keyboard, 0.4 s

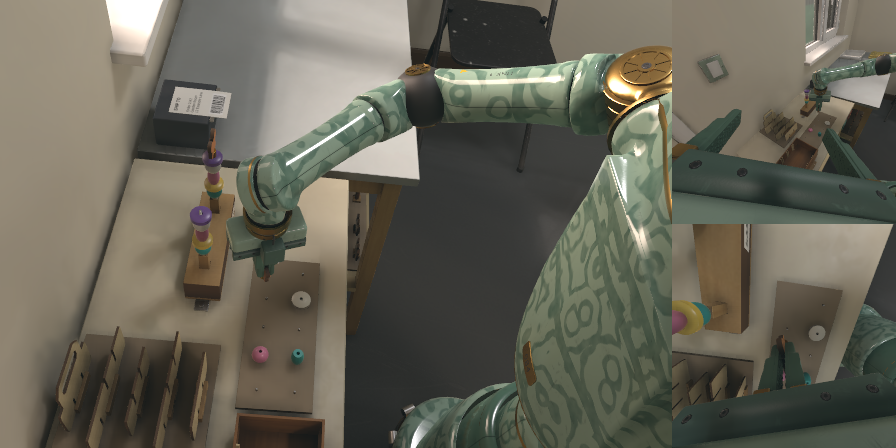R -14 842 546, 0 100 1, 94 0 33, 6. L 125 466 86, -60 34 73, 80 34 50, 110. Camera 953, 10 79 60, 99 -12 0

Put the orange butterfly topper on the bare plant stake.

R> a19 r50 w4 q25 x5
